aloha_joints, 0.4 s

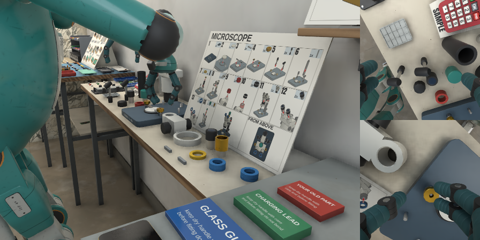R joints 61 34 -55 98 -116 99 117, 426 -88 79, -1 -1 -100, -64 77 0, 34, tips 0 -26 145, 12 25 147, -12 25 147. L joints 70 75 -63 109 -91 85 24, 425 294 169, 0 0 -100, 90 -43 0, 105, tips 0 61 146, 12 -60 147, -12 -61 147. Torso joints 487. Base. Camera 34 -898 305, 46 83 -31, 87 -49 0
[1.215, 1.301, -1.102, 1.905, -1.593, 1.484, 0.422, 0.83, 0.000, 0.061, 0.146, 0.012, -0.060, 0.147, -0.012, -0.061, 0.147, 1.057, 0.597, -0.951, 1.717, -2.030, 1.727, 2.043, 0.27, 0.000, -0.026, 0.145, 0.012, 0.025, 0.147, -0.012, 0.025, 0.147, 0.487, 0.000, 0.000, 0.000]

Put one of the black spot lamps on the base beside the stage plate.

[1.195, 1.306, -1.103, 1.943, -1.607, 1.471, 0.705, 0.62, 0.000, 0.051, 0.146, 0.012, -0.040, 0.147, -0.012, -0.042, 0.147, 1.030, 0.897, -0.875, 1.875, -1.871, 1.714, 1.945, 0.27, 0.000, -0.026, 0.145, 0.012, 0.025, 0.147, -0.012, 0.025, 0.147, 0.487, 0.000, 0.000, 0.000]
